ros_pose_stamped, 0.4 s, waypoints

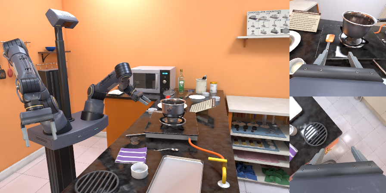R 409 -446 1071, 40 -15 -91, -34 -94 0, 88. L 355 426 1009, 82 25 -51, 30 -95 0, 69. Base. Camera 1171 -870 1430, -53 81 -24, 84 54 -1
right_pose: {position: {x: 0.4087, y: -0.4457, z: 1.0705}, orientation: {x: 0.961, y: -0.169, z: 0.213, w: 0.039}}
right_gripper: {position: 0.0881}
left_pose: {position: {x: 0.3552, y: 0.4256, z: 1.0088}, orientation: {x: -0.859, y: -0.132, z: -0.489, w: 0.072}}
left_gripper: {position: 0.0685}
base: {forward: 0.0000, left: 0.0000, turn_left: 0.000}

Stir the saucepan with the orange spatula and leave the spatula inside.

right_pose: {position: {x: 0.4084, y: -0.4450, z: 1.0707}, orientation: {x: 0.961, y: -0.169, z: 0.214, w: 0.040}}
left_pose: {position: {x: 0.2990, y: 0.4704, z: 1.0203}, orientation: {x: -0.851, y: -0.114, z: -0.509, w: 0.067}}
